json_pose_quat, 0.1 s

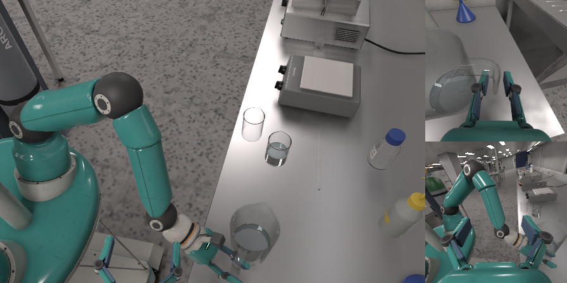R 458 -81 354, -16 98 -7, 98 15 -15, 96. L 626 -19 76, 83 -25 -50, -30 -95 -4, 30. Camera 609 -261 902, -11 59 -80, 98 19 0
{"right": {"position": [0.458, -0.081, 0.354], "rotation": [0.553, -0.515, -0.519, -0.400], "gripper": 0.096}, "left": {"position": [0.626, -0.019, 0.076], "rotation": [0.061, 0.854, -0.143, 0.497], "gripper": 0.030}}

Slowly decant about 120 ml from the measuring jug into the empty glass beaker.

{"left": {"position": [0.627, -0.019, 0.077], "gripper": 0.000}}
